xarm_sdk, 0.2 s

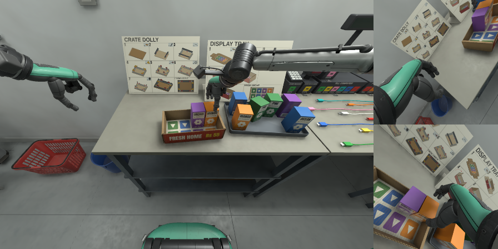R 573 -106 122, -1 0 -100, 99 12 -1, 67, tips 15 6 125, 24 88 125, 7 88 126, -10 40 64, -22 40 58. L 488 341 186, 0 0 -100, -90 44 0, 42, tips 15 -19 124, 24 -75 125, 7 -75 125, -10 -40 66, -21 -39 59. Base. Head 0 38. Camera 157 0 438, 68 0 -74, 0 -100 0
right.set_servo_cartesian([572.6, -106.3, 121.9, -179.6, 0.1, 97.0])
right.set_gripper_position(593)
right.move_thumb(15.0, 5.7, 124.5)
right.move_index(24.2, 87.8, 125.2)
right.move_middle(6.8, 87.6, 125.6)
right.move_ring(-10.0, 40.3, 64.2)
right.move_little(-21.9, 39.7, 57.7)
left.set_servo_cartesian([488.1, 341.0, 186.3, 180.0, -0.2, -116.0])
left.set_gripper_position(370)
left.move_thumb(14.9, -18.5, 124.1)
left.move_index(23.9, -75.2, 125.2)
left.move_middle(6.5, -75.3, 125.2)
left.move_ring(-10.0, -40.0, 66.3)
left.move_little(-21.4, -39.3, 59.4)
base.move(0.0, 0.0, 0.0)
head.move(0.1, 38.0)

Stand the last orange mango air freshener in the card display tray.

right.set_servo_cartesian([570.6, -123.0, 148.2, -179.7, -0.4, 106.1])
right.set_gripper_position(526)
right.move_thumb(15.0, 9.7, 124.5)
right.move_index(23.3, 84.8, 125.2)
right.move_middle(6.3, 85.6, 125.1)
right.move_ring(-10.0, 40.3, 65.4)
right.move_little(-21.3, 39.1, 58.9)
left.set_servo_cartesian([487.7, 341.2, 186.9, 180.0, -0.2, -116.0])
left.move_thumb(15.0, -18.4, 124.2)
left.move_index(23.8, -75.4, 125.2)
left.move_middle(6.5, -75.4, 125.2)
left.move_ring(-10.1, -39.8, 65.7)
left.move_little(-20.8, -38.9, 59.0)
